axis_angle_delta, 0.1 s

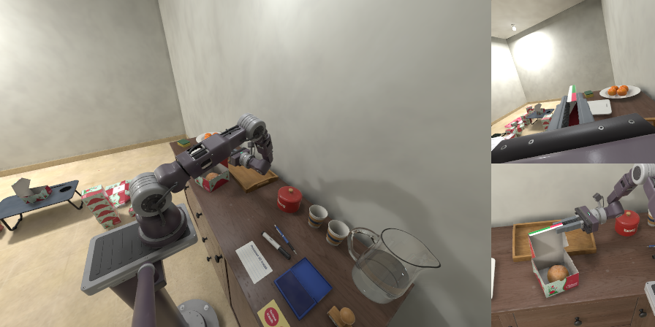R 450 326 210, -30 95 4, 95 30 -1, 17. Camera 156 -384 607, 44 72 -54, 85 -52 0

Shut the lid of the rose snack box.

position: -2.0 -0.6 -0.4; rotation: 0.31 -0.95 0.05 9.1; gripper: 0.9
